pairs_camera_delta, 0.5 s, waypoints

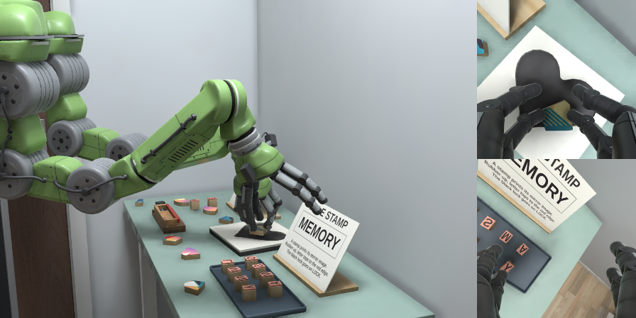R 92 103 1182, 48 83 28, 79 -27 -55, 126, tips 18 -74 147, 18 74 147, -18 74 147, -18 -74 147. L 57 151 1569, 21 80 56, 89 8 -45, 36, tips 18 26 146, 18 -26 146, -18 -22 148, -18 22 148. Base. Camera 1337, -2 -98 -21

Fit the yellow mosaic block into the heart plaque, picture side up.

R: position x=+0 y=+0 z=+0 rotation rx=+0.0 ry=+0.1 rz=-0.2 | L: position x=+0 y=+14 z=+3 rotation rx=+0.0 ry=+0.9 rz=+0.1 thumb thumb_x=+0 thumb_y=+0 thumb_z=+0 index index_x=+0 index_y=-1 index_z=+0 middle middle_x=+0 middle_y=+16 middle_z=-6 ring ring_x=+0 ring_y=-17 ring_z=-6 | base forward=+0 left=+0 turn_left=+0.0
